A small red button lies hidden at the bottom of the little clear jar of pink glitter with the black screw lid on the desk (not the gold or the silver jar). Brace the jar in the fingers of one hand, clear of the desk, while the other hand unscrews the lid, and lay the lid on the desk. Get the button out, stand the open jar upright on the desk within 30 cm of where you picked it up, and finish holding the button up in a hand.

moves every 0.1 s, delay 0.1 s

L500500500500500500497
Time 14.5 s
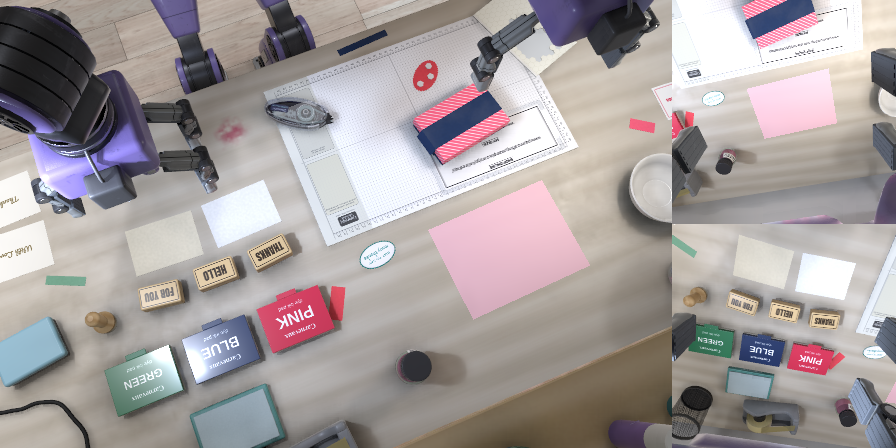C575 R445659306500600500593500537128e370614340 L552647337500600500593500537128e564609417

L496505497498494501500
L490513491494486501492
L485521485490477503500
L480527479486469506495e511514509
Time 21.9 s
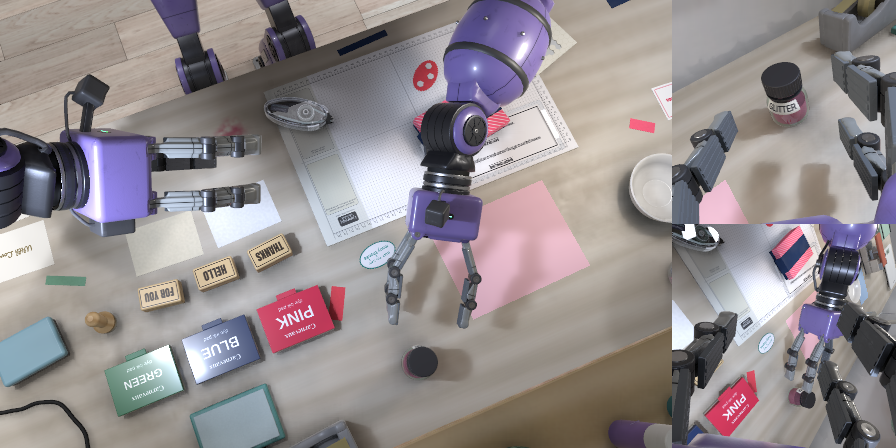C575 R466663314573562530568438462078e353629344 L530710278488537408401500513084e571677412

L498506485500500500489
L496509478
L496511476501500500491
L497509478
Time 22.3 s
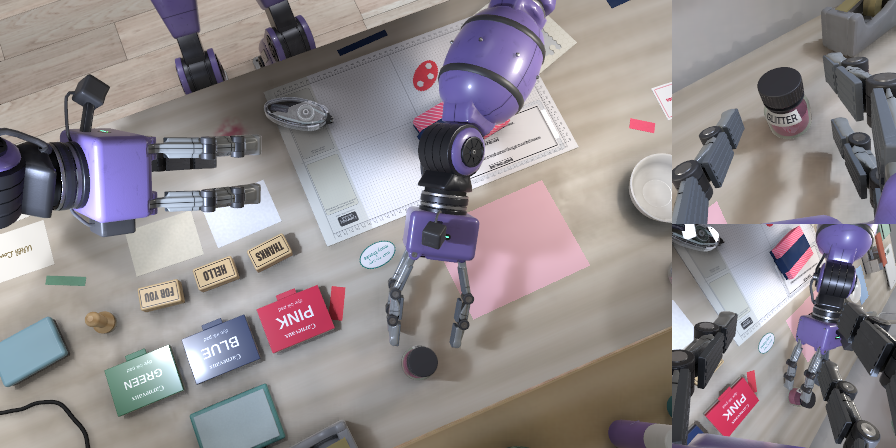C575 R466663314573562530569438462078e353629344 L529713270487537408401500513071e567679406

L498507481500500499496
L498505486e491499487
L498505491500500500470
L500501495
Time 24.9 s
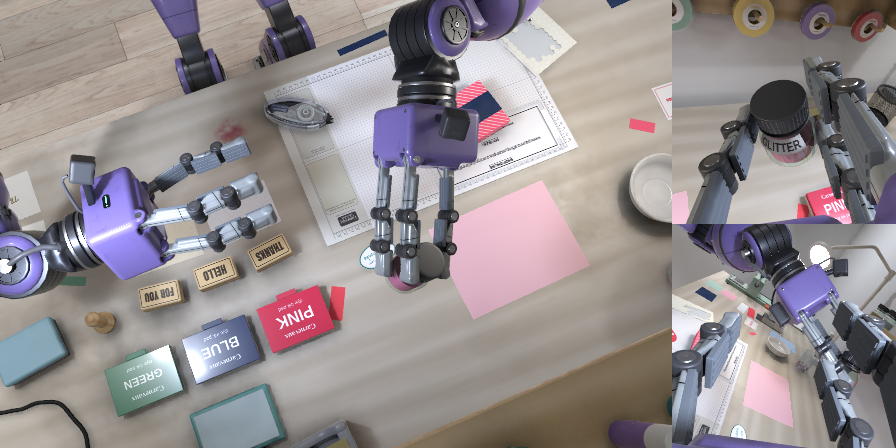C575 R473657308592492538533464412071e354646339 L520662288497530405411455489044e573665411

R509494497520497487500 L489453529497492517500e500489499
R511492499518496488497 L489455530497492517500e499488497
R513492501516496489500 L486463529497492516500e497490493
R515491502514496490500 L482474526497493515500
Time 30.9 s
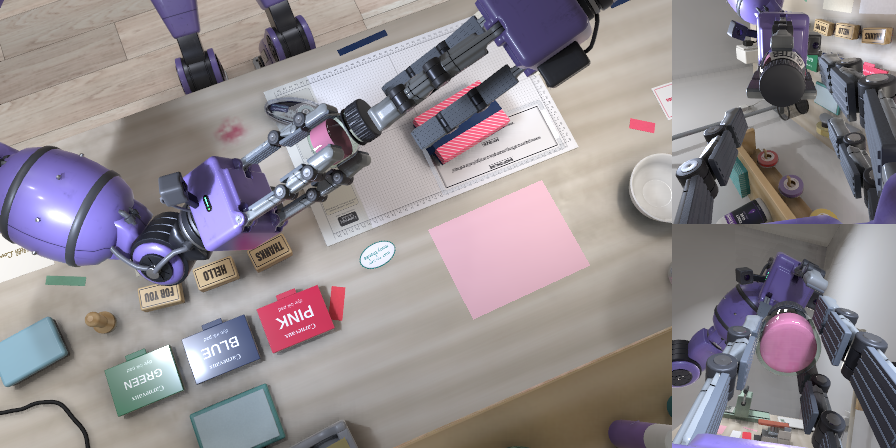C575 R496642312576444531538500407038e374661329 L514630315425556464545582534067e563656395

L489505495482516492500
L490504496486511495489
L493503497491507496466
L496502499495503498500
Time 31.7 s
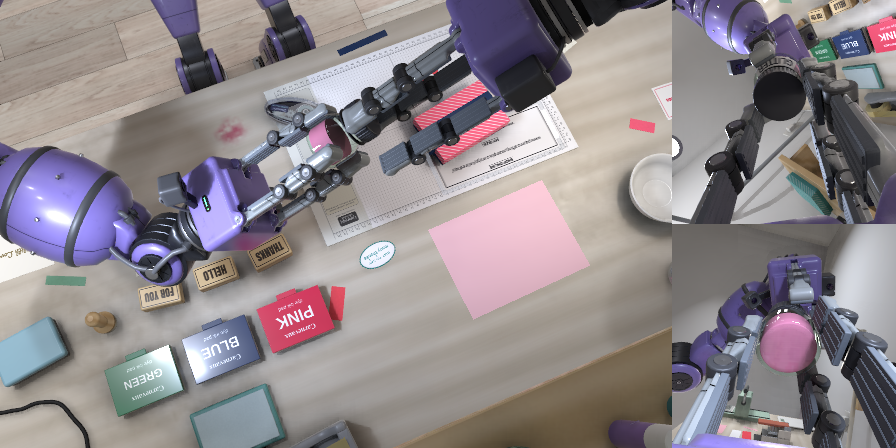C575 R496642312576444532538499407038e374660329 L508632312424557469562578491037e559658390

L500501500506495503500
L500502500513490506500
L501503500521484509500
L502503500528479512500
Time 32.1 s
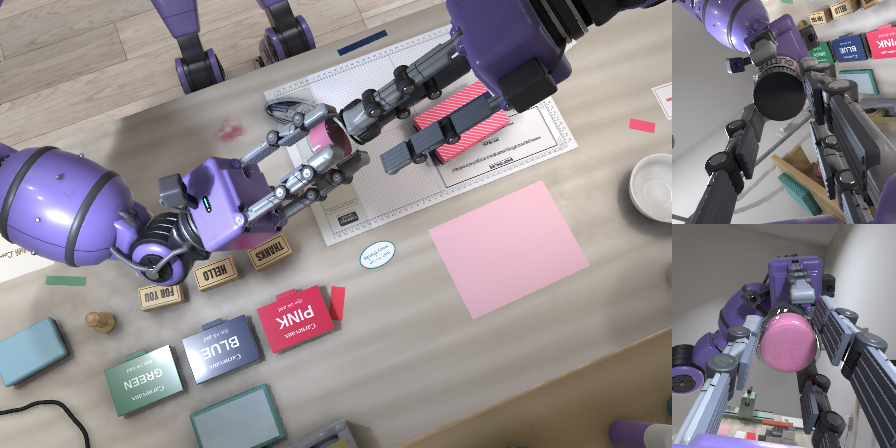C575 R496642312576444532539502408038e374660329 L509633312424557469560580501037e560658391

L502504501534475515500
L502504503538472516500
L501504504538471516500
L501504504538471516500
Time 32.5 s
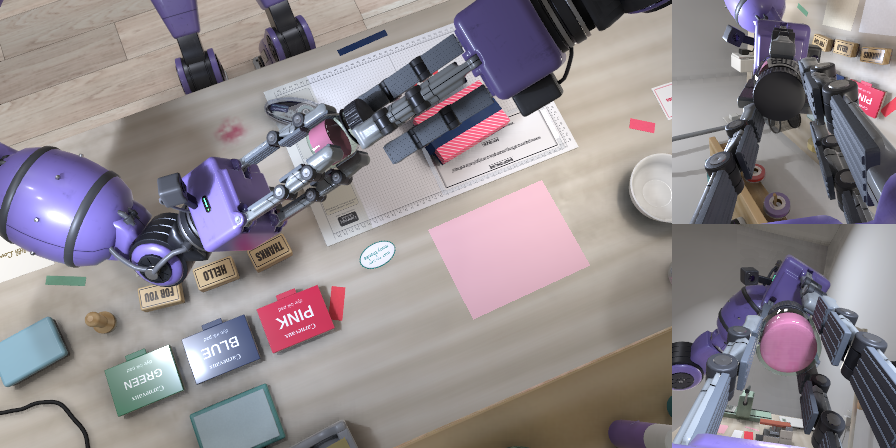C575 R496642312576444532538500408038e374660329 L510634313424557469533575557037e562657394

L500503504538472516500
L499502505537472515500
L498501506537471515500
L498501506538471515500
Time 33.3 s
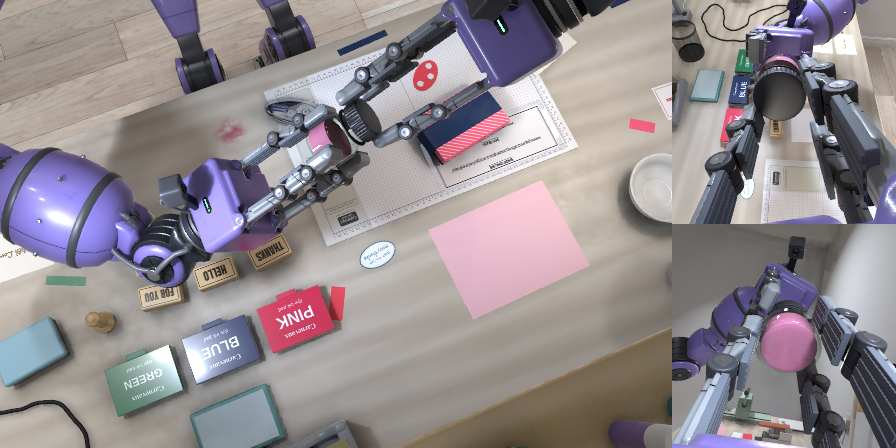C575 R495642311576443532538499408038e375661329 L509636318423556469446469578037e568653402

L496497503538472514500
L496496501537472514500
L496496500538472514500
L497495500538471515500
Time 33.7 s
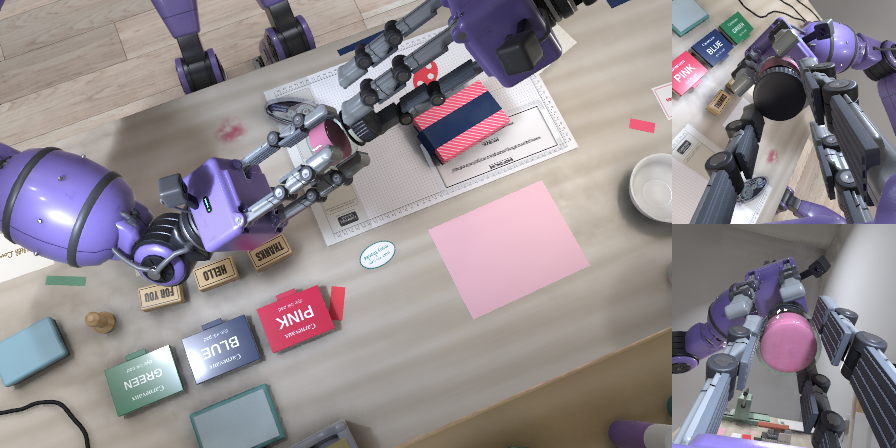C575 R496642311576443531538500407038e375661329 L507634319423556469437425520037e570648405

L497496499538471515500
L498495498538472515500
L498496496538472514500
L498496496538472514500
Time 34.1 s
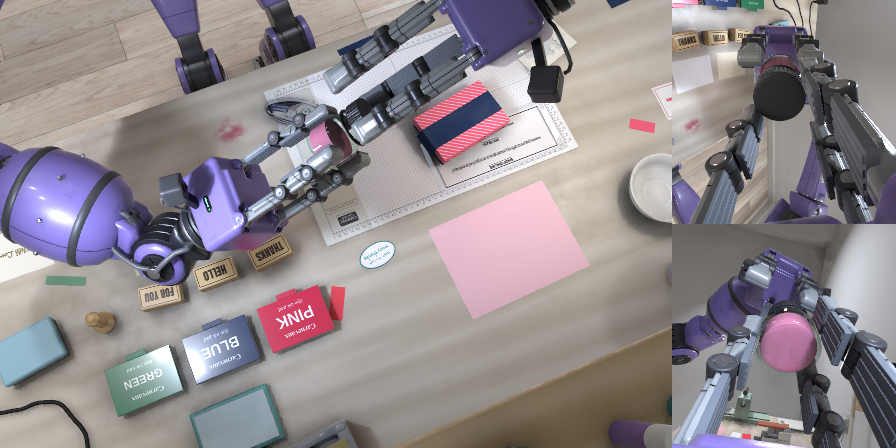C575 R496642311576443531537500407038e375661329 L506632319423556469464421450037e571643407

L499497496538472515500
L500497495539472515500
L502497495539472515500
L503497496537473514500
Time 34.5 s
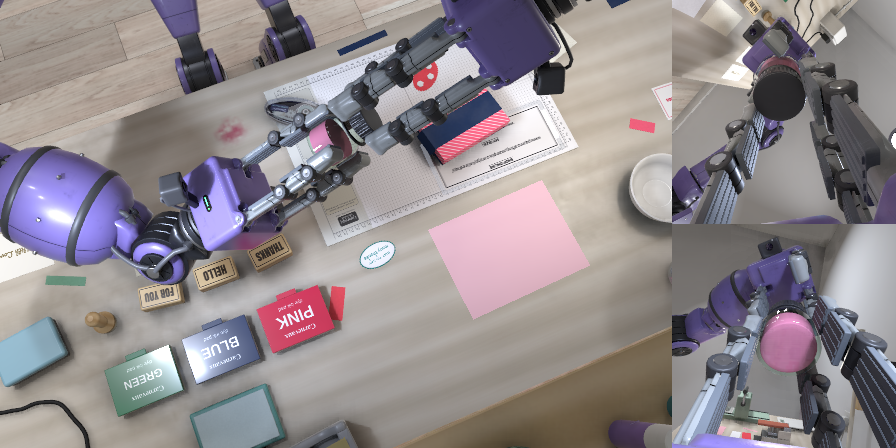C575 R496642312576443531537500407038e374661329 L506630316423556468510462408037e570637407

L504498497530478512500
L503498498522484509500
L502499498512491505500
hold
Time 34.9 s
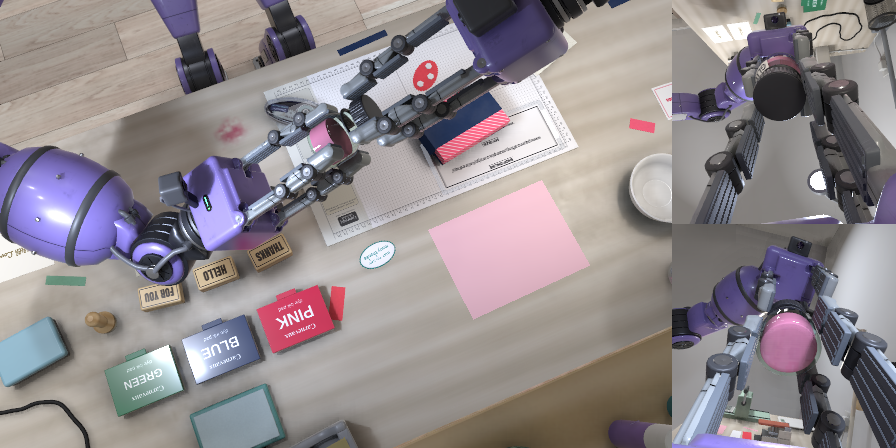C575 R496642312576444531538500407038e374661329 L507629315424557469544511411037e569634408

L500500500
hold
L501499501
L506496503
L513493506
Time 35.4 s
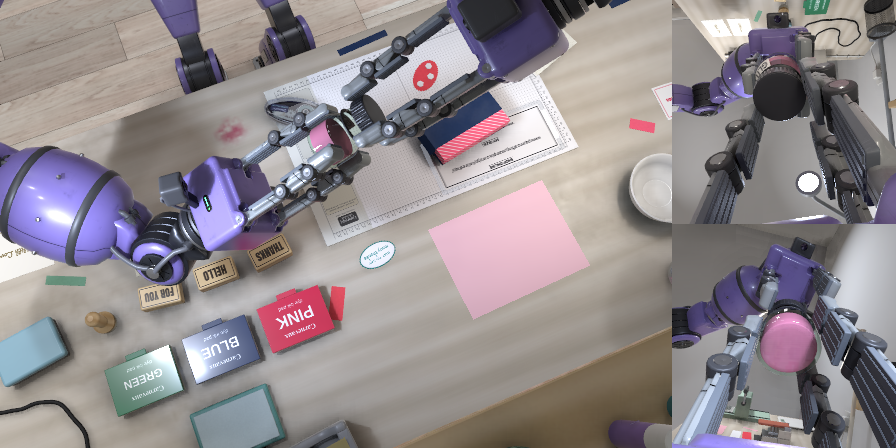C575 R496642312576444531538500407038e374661329 L508629315424557469546514413037e569633408

L521498511501500497500
L527506516502501494500
R500503503500500501500 L533519521503501491500
R500507505500501502500 L536530525504501489500
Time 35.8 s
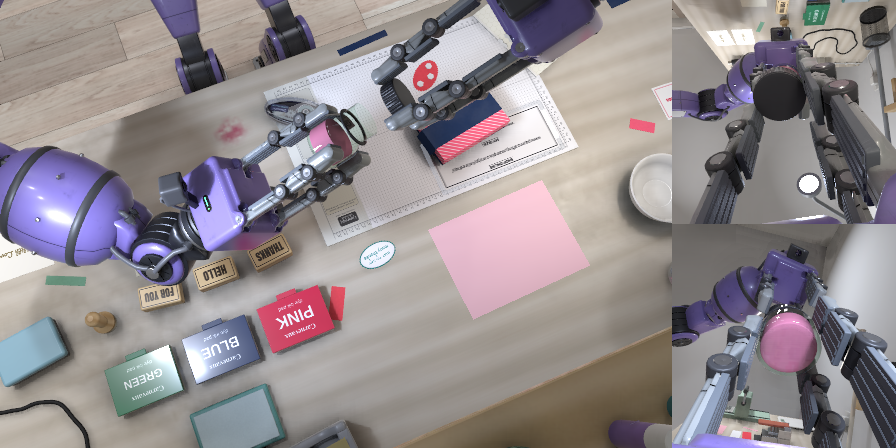C575 R496642312576444531538500407038e374661329 L516629320426560469547513413037e571632412

R500510506 L537535527504501488500
R500510507499500502500 L537537527505501487500
R500512508499500503500 L537538526505501486500
R500514509499501503500 L537538526505501486500e507499525
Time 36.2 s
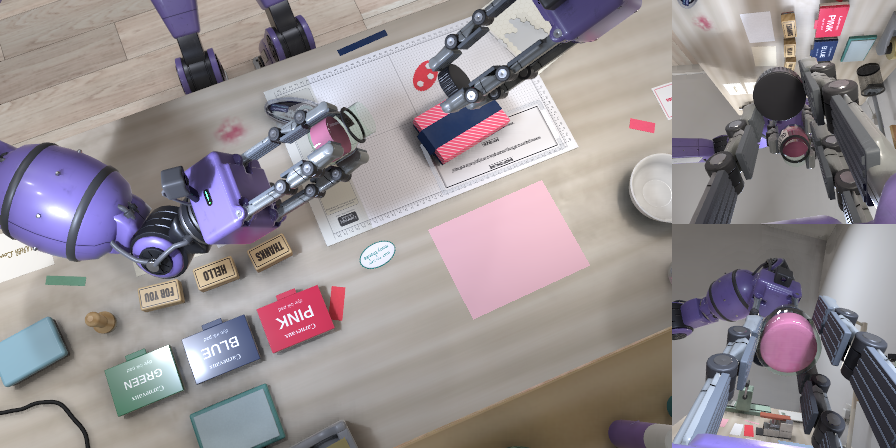C575 R496646314578446531537500407038e373661330 L532643331438574474548510413037e576634423

R500516510499501503500 L537537527505501487500
R500517512499501503500e495500502 L538537527505501487500
R500519512499501504500 L538538526505501486500
R500520513499500504500 L537538527505501486500
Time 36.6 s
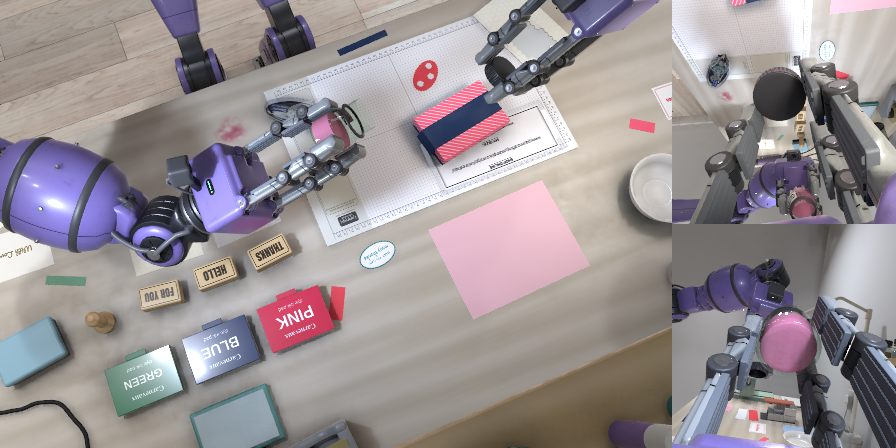C575 R496653319581450530535501406038e370662331 L549660343454586480548506413037e579634435

R500521513499500504500 L537538527505501487500
R500520513499501504500 L537538527505501487500
R500520513499501504500 L537538526506502487500
R499520513499501504500 L537539526506502487500
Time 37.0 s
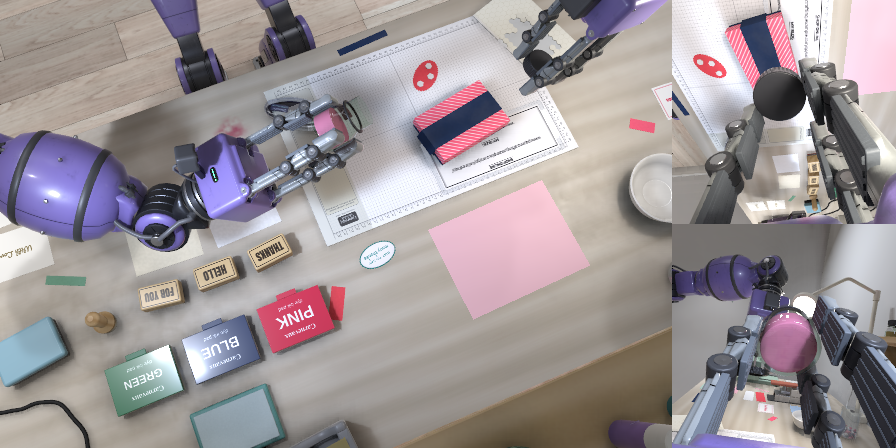C575 R496662324585456530534502406038e367664332 L566677355472595487548503412037e580635445

R500520513499501504500e495501502 L537539526505501487500
R500519514499501504500e495500502 L536539526504501487500
R500519513499501504500e496502502 L532540523504501489500
R500518512499500504500 L526540519503500492500
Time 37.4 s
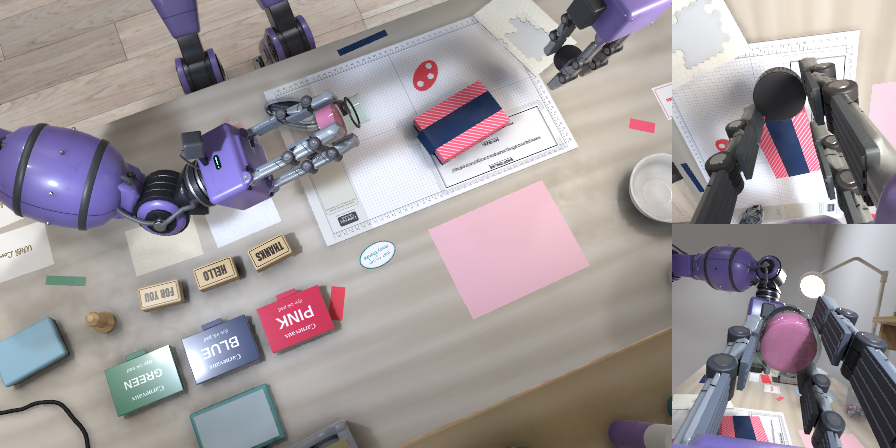C575 R496670330588461529532503405038e365665333 L582695366491599496546501411037e581636453

R500517510500500504500 L520540513502500495500
R500515510500501503500 L514539510501500497500
R500513508499501502500 L509533506
R500510507499500502500 L506526504500500499500
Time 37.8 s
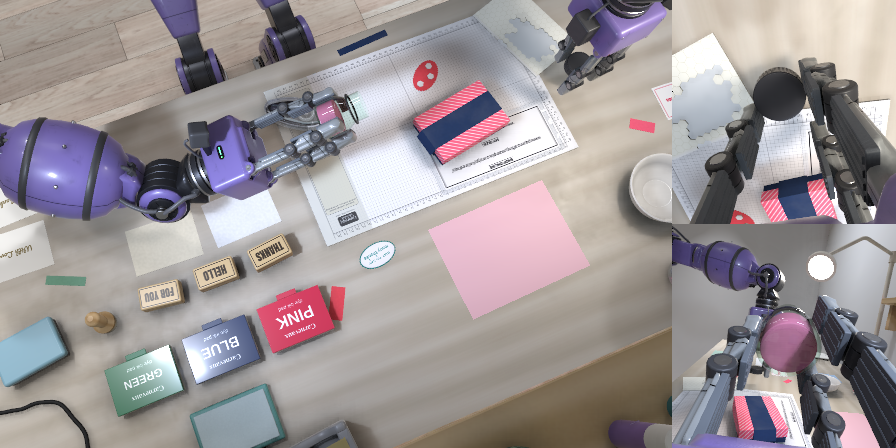C575 R496678335590466528531504405038e363667334 L591713373499600500546500411037e581638456

R500509506500500502500 L503517502
R500508505500500502500 L500510501500500499523
R500505503 L499504500
hold
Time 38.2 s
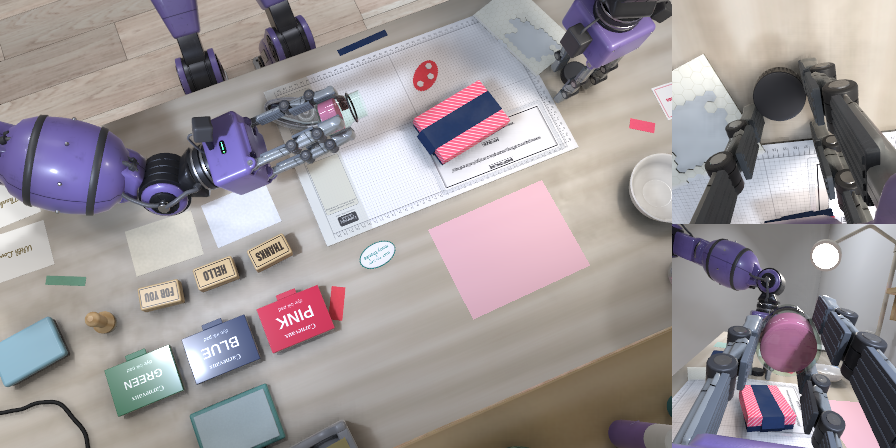C575 R496682338591469528530504405038e363669335 L593721374500600500546500411037e581640456

hold
hold
hold
L500501500
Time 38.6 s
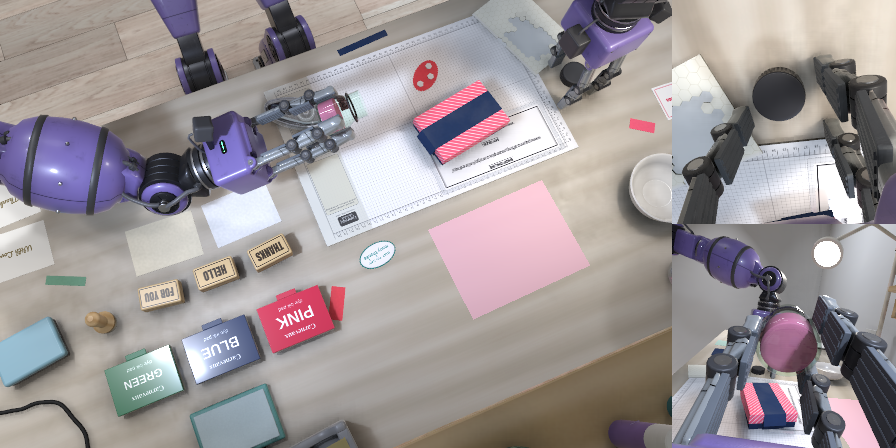C575 R496683338591469528530504405038e363669335 L593721374500600500546500411060e581640456

hold
hold
R500506500499501504500 L500495500
R501514501497501508500 L500487500
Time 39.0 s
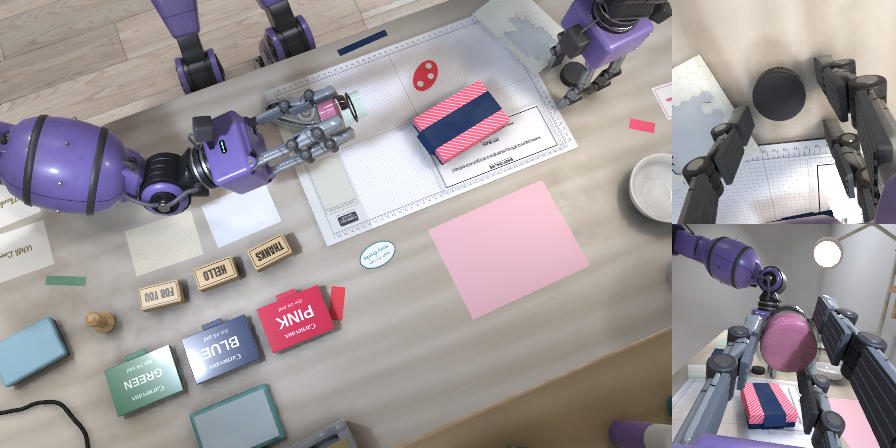C575 R496683338591470528530504405038e363669335 L593721374500600500546500411060e581640455

R501521501496500512500e500485498 L498479499499500501500
R502525501496499515500 L495475498499500502500
R502528501495500517500 L489472498498500504500
R502529500494500517500 L482470497497500506500
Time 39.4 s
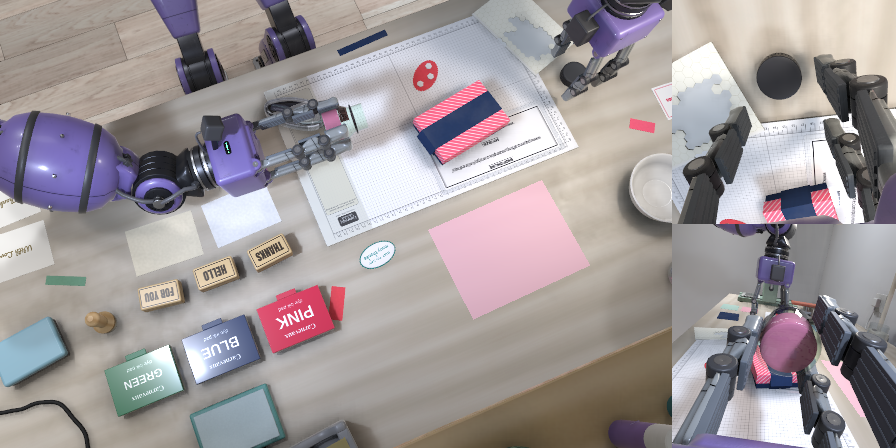C575 R496693339595490529529504405038e363664334 L591712374498600499546500411060e581638457

R502528500495500517500 L473469495495500509500
R504527501495500517500 L468469494494500512500
R505525502495500517500 L464470494494500514500
R505523502495500518500 L462469493494500515500
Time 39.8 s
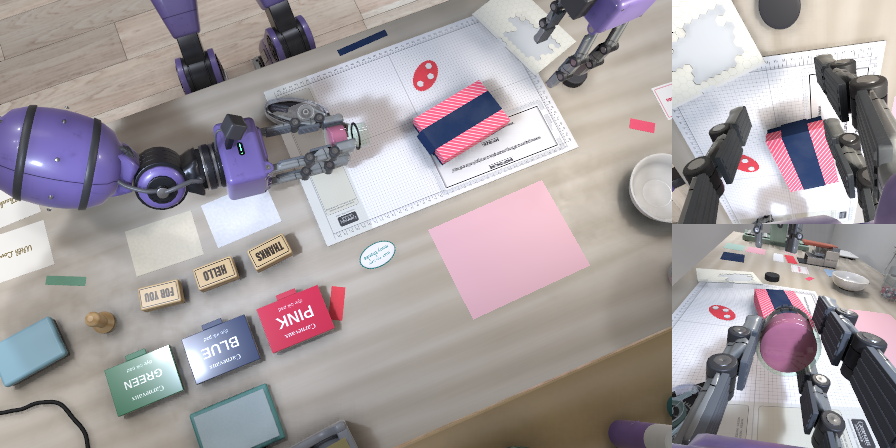C575 R498705339594517528528504404038e365657333 L579698371483598491546499411060e580635461

R504519501494500518500e522465493 L461469492493500515500
R505514501494500517500e529459493 L461470492493501514503
R506508502495500517500e533453494 L461470493493500514500
R506504503495500518500 L461470493493500515500
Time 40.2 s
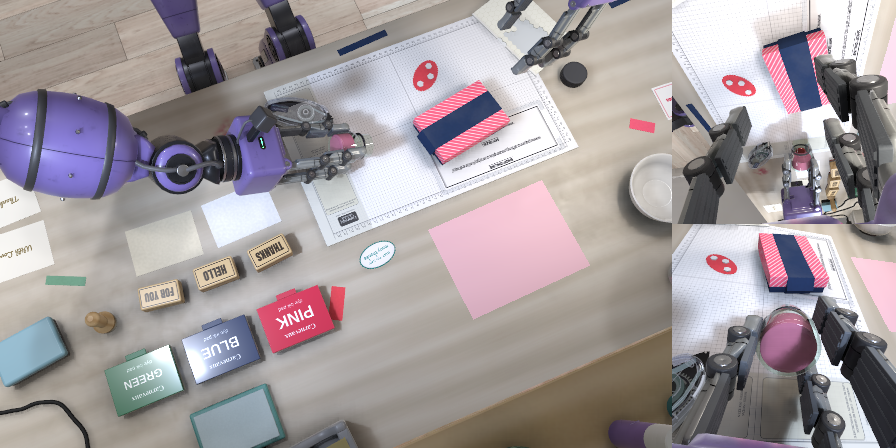C575 R500713340587542526527503404038e374643330 L561685368464591481545500411060e579632464

R506499502495499518500 L461469493493500515500
R507498502495499518500 L462471493493500515500
R507497502495500517500 L465473493493500514500
R507497502494500516500 L469476494494500512500
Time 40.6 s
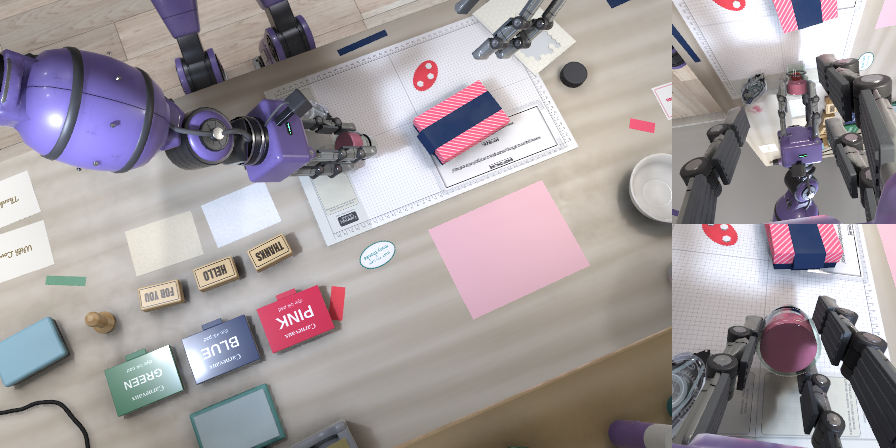C575 R503713340573565522527503404038e392620331 L544672365445579472546500411063e578630466

R506497501495500514500 L475480495495500510500
R505498501497500511500 L481485496496500508500
L490493497
L497498499499500502500
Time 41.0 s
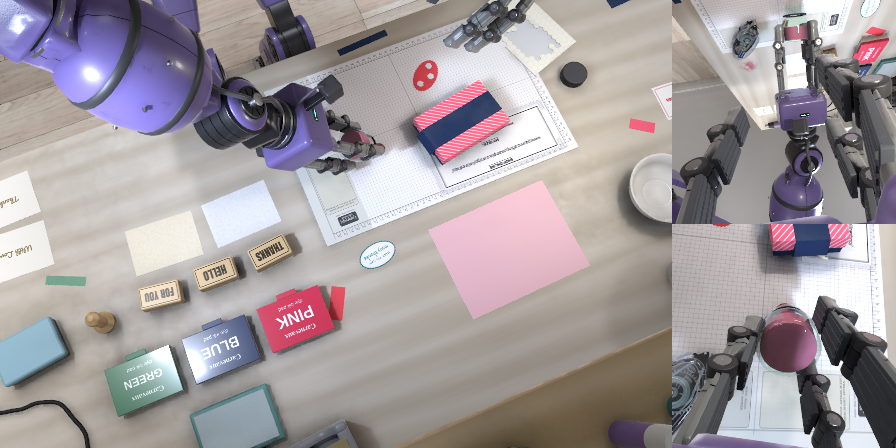C575 R505712341559578518526502403038e412601340 L535664363436569467545500411063e578630467

R500501501500500500500
R500500501 L500500500
R500498501 L500501500
R500493500 L498501498499500502500
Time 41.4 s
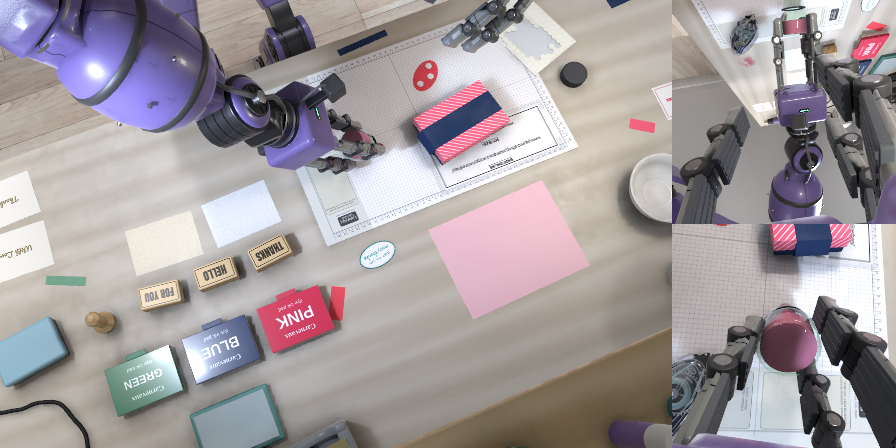C575 R505712341559579518526502403038e414600341 L534664363435568467545500411063e578630468

R499486500500500499500e491494503 L495501497498500504500
R498479501502499496500e478499499 L494502497497500506500
R498475502504499492500e465508493 L493502497497500506500
R497475502507498487500e450525485 L491502496496500507500
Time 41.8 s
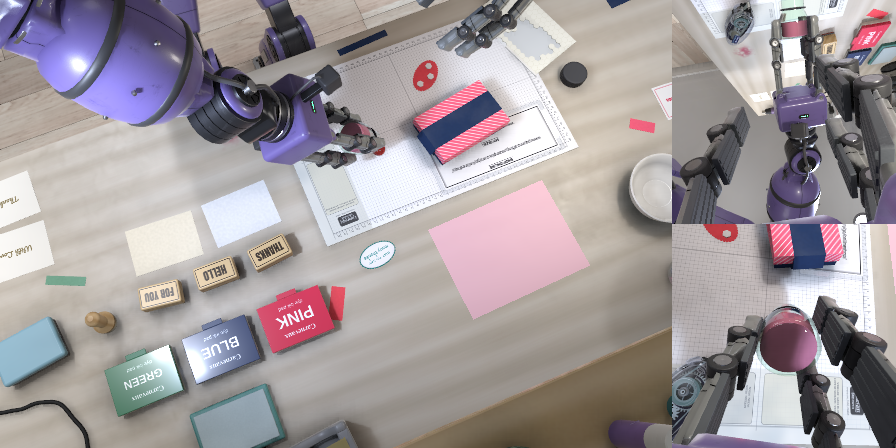C575 R504705341562576519527503404038e409598342 L532664362430562465545500411063e578630468

R495475502509497482500e439541481 L490502495496500509500
R493477503511497478500e436557481 L489503494495500510500
R493477503511497476500e440563486 L488503494494500511500
R493478502511497475500 L488503494494500511500
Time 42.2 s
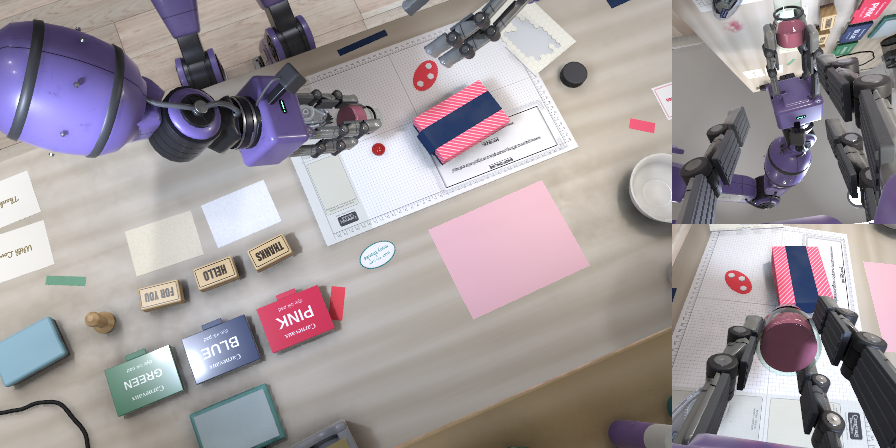C575 R502694343579553531532508405038e386614335 L528665360423550461545500411063e578630468

R493478502512497475500 L489503494495500511500
R493478502512497475500 L489504494495500510500
R494478503512497475500 L490504495495500509500
R496479504512497476500e491541499 L492502496496500508500
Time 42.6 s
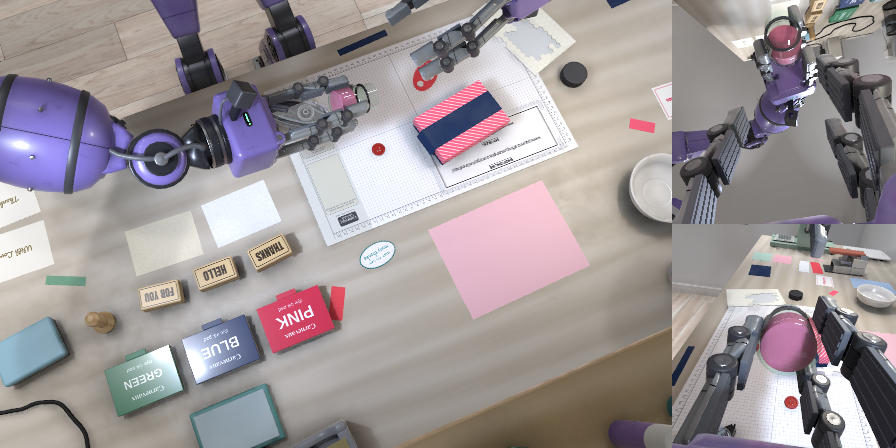C575 R499685344590516541540511409038e368639333 L522667357416534457545500411063e578632467

R497482503510498479500 L493502496497500507500
R498485502508498483500 L494502497497500506500
R498489502507499486500 L495502498498500505500
R499494501504500492500 L497501499499499503500
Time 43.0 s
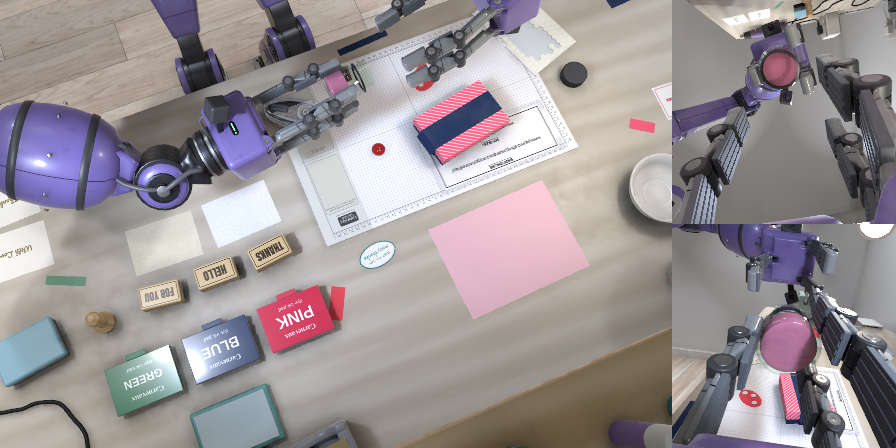C575 R498677345588485544546511412038e366654332 L519668355413523456545500411063e579634465

L499501499
L500500500500500500500
R500500501
L499500499500500500496
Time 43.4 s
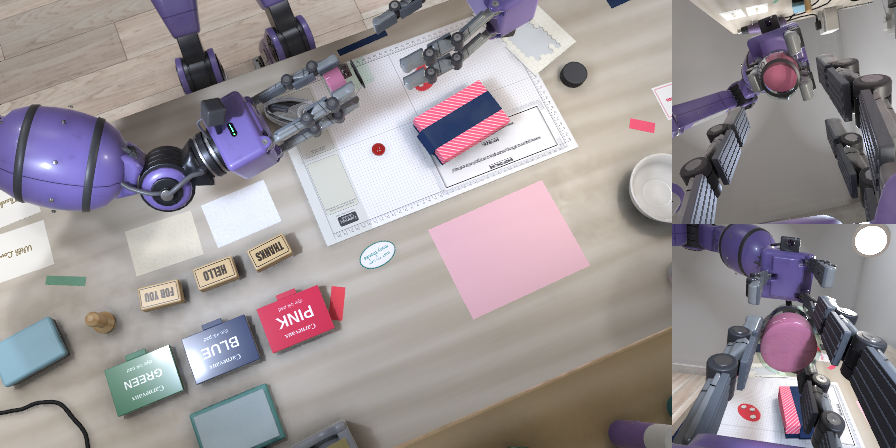C575 R498676345588480544546510412038e366657332 L519668355413521455546500411063e579634464

R500500500 L493501497500501500500
L487502495500501501491
L484503493500501501500
L484504492500501500487
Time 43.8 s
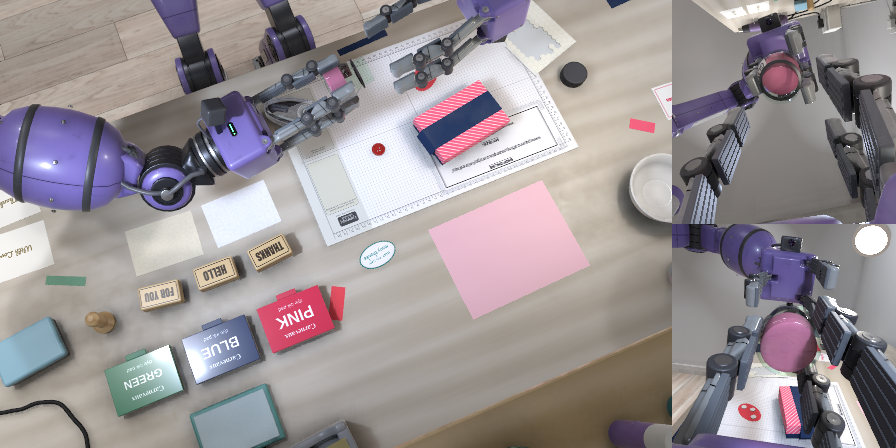C575 R497676346588480544546511412038e366657332 L515669353412520456545501411060e580635462

L487503493
L490502495500500500474
hold
hold
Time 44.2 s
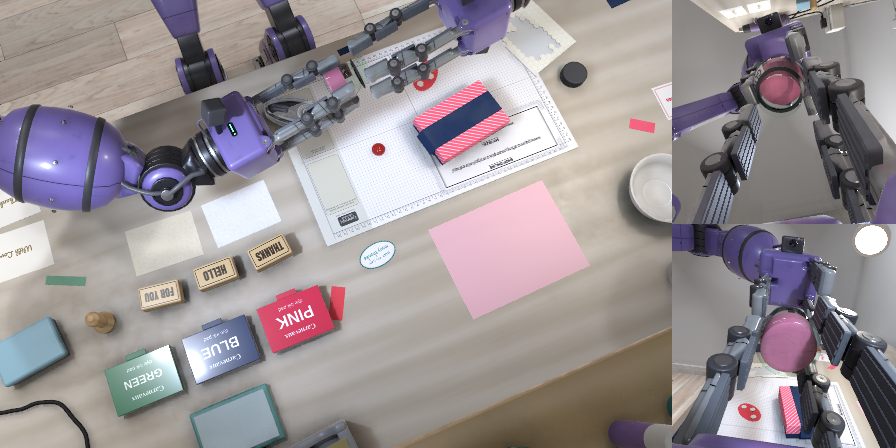C575 R498676346588480544546511412038e366657332 L510670351412520457544501410035e581638458

L500500500
hold
hold
R500500500500500500524
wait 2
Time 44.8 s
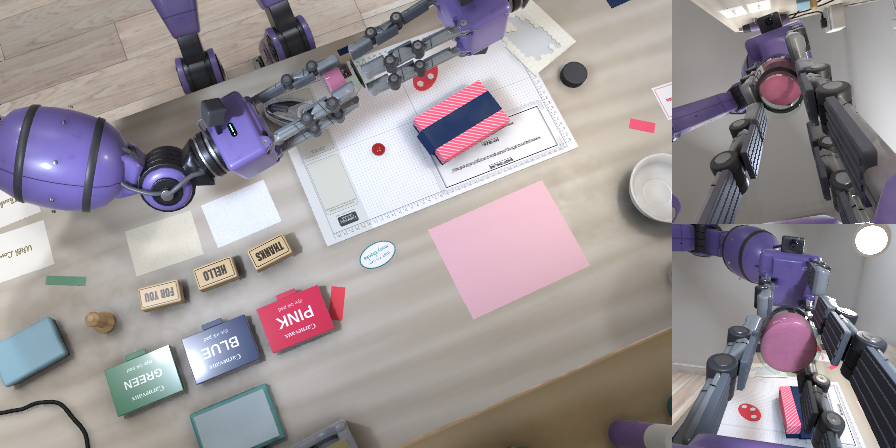C575 R497676346588480544547511412038e366657332 L510670351412520457544501410032e581638458

hold
hold
hold
hold
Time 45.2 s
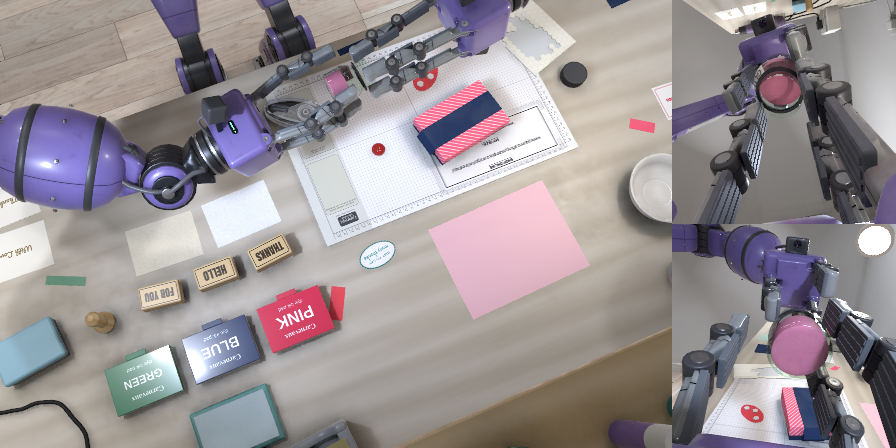C575 R498676346587480545547511412061e367657332 L510670350413520456545500411032e581638458

hold
R498500500 L503499501
R496501498 L508498503
R492502496 L512498501501500497500
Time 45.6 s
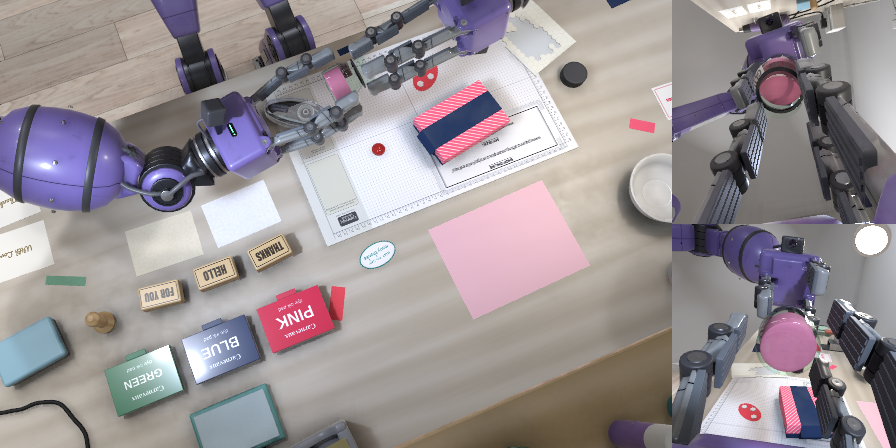C575 R497676345588480544547511412062e366657332 L510670351412520457544501410032e581638458

R490503495499500502500 L514500495503500493500
R488503494498500505500 L514503483506500487500
R486502493496500508500 L511507471509500481500
R484503492494499511500 L509510462511500477500
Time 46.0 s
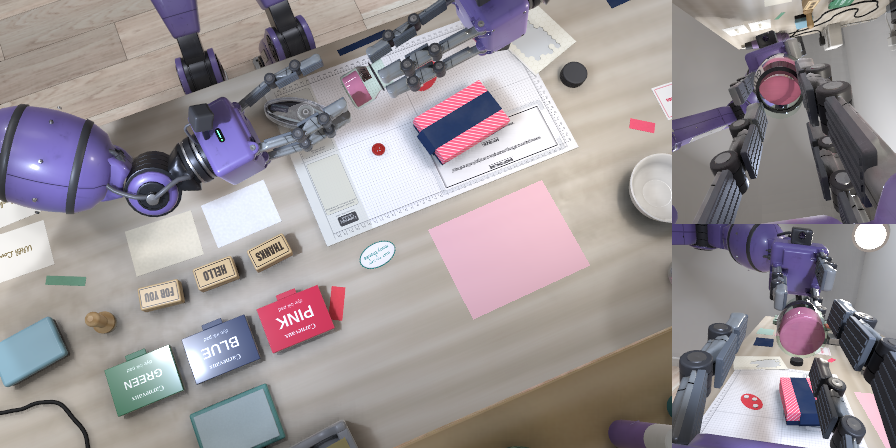C575 R493677343588484544546511412062e363655334 L516670348415532459544500410032e581638456

R484504492493499514500e489470508 L507511457512500475500e496501443
R484503492492500516500e490467509 L505513455512499474500e490495437
R484502492491500518500e494482506 L504514455512499473500e483490433
R485502492490500519500e492470511 L503517455512499473500e475488431
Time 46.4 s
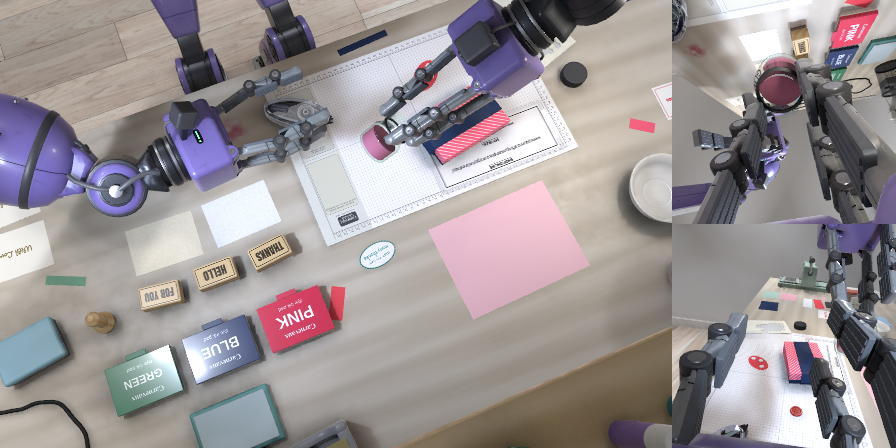C575 R486679340589506545544511411062e357643338 L520675330433567468543501410032e579639432

R485503492490500519500e497463510 L502519454512499473500
R486501493490500519500 L501521454512500473500
R486503493491500519500 L501522454512500473500
R485502492491500519500 L501525457510500475500
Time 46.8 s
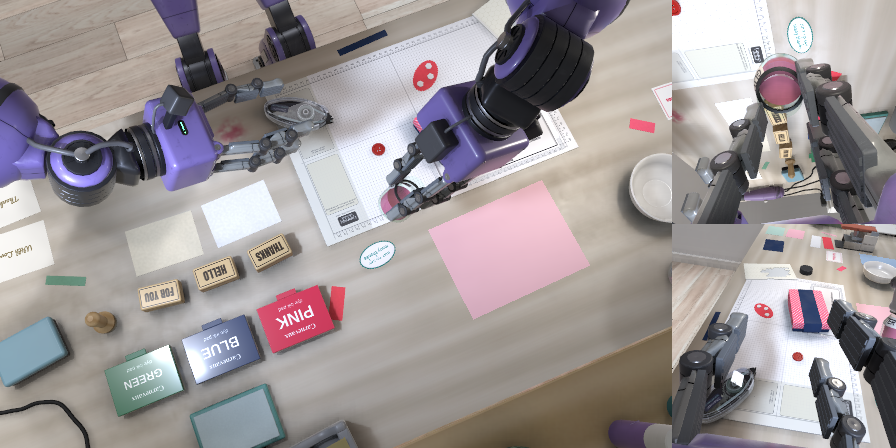C575 R479680337583537542541510409062e355630342 L521683310465592484544502410032e565634401

R486502492490499519500 L502529462508500479500
R488502494490499519500 L504534470506500485500
R488502494490500519500e507487501 L505537477503500490500
R489502495491500518500e507494498 L505536485501500494500
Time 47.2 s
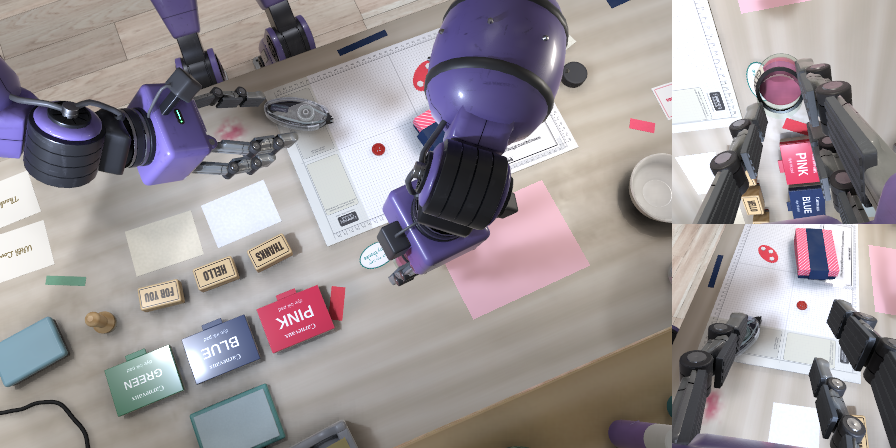C575 R473681333568564535539508408062e356621345 L522695294494600498545501411032e543636378

R490502496492500516500e508495497 L503531491501501497500
R493502496494499513500e508497496 L502523495
R494501497495499510500e507499496 L501515498
R496501498497500507500e504500497 L500507499499500500526
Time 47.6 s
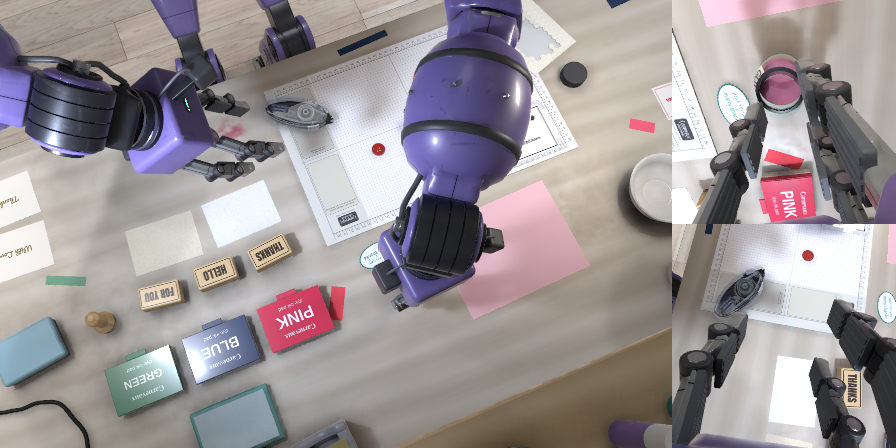C575 R469682331551582526537506407062e359619344 L524709289500600500544500410032e536643372

Re503500498
hold
hold
hold
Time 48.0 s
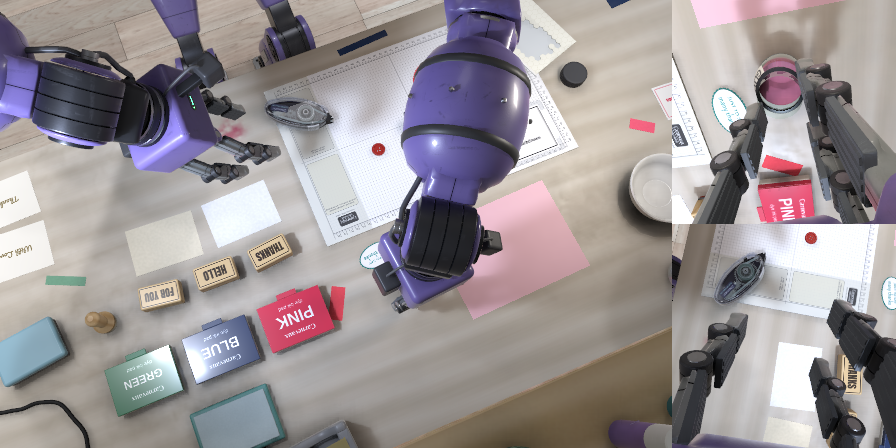C575 R468682330546586523536506407062e360619343 L524710289500600499545500410033e537643372

hold
hold
hold
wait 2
R509504503498500503497 L500493500
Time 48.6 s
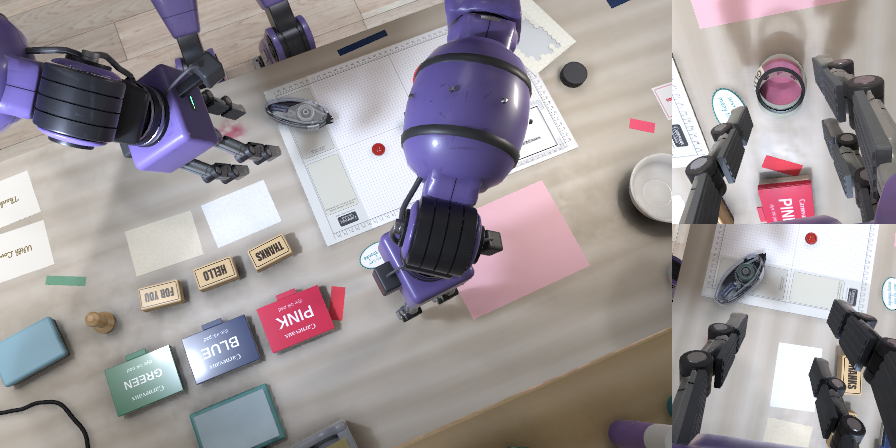C575 R468682330546586524536506407062e360619343 L524710289500600499545500410058e537643372

R520509506496500506494 L501485501
R530514510495500509500 L506479503
R536517511494500511490 L512478506
R543519513493500513500 L522479512
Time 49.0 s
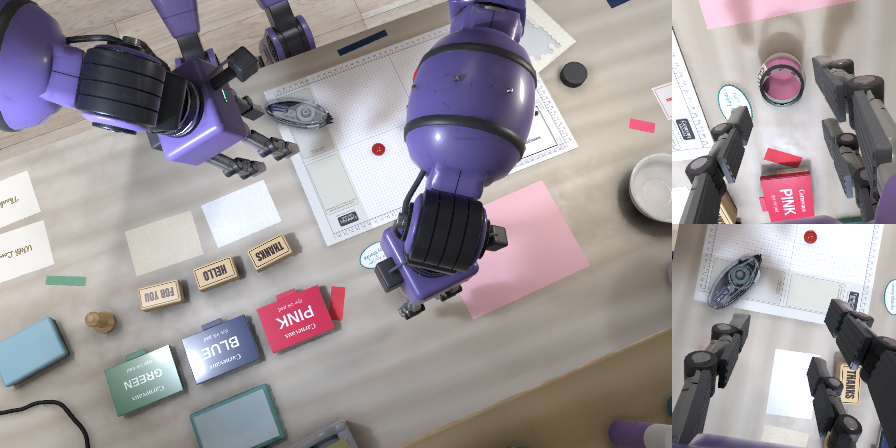C575 R475686333538590519536505407056e370616339 L525705289500600499544500410058e537641373

R547520514493500514496 L531482517
R548521515493500514500 L540486522
R545522514492500513500 L545490525501500500500
R539524512493500511500 L545492525
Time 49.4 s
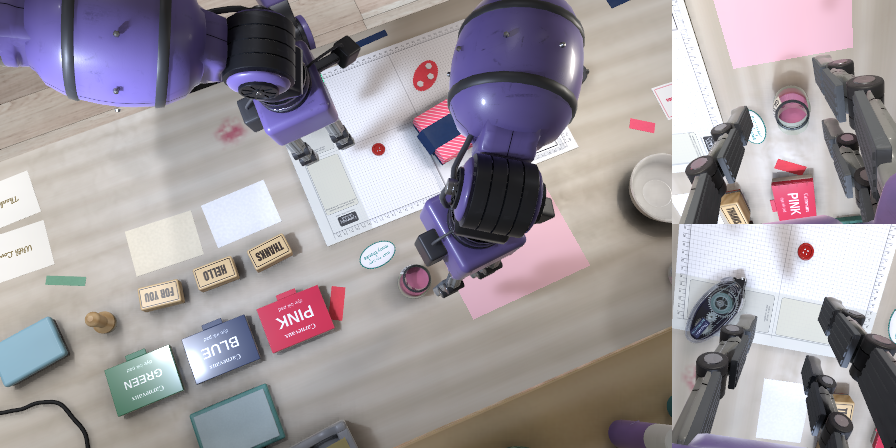C575 R495695339518598510536503407048e403610335 L538697296500600499544499410058e547636381

R533526510494500510497e561503510 L541492523e522493523
R523527506496500507500e547506509 L533494518
R514526504497500504500e531508506 L524495514
R506523502498500502500e519510502 L512498507
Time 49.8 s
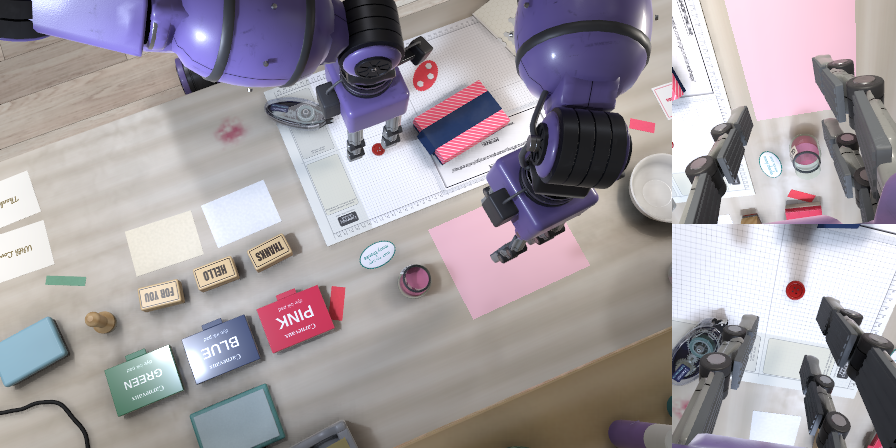C575 R510706343502600502535501406045e430612338 L556693306500600500544500410058e557633391

R502518500499500501500 L504500502
R500510499 L500500500
R499503500
hold
